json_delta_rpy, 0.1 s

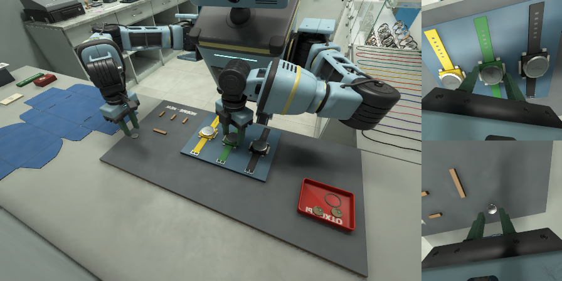R 551 -235 49, 0 1 -100, 100 0 0, 32. L 442 102 46, 0 0 -100, 40 92 0, 55. Base. Camera 869 262 493, -61 -35 -71, -45 89 -5

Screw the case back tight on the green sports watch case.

{"left": {"position": {"x": -0.4, "y": 0.0, "z": 0.1}, "rotation": {"roll": 0.0, "pitch": 0.1, "yaw": 11.8}}}
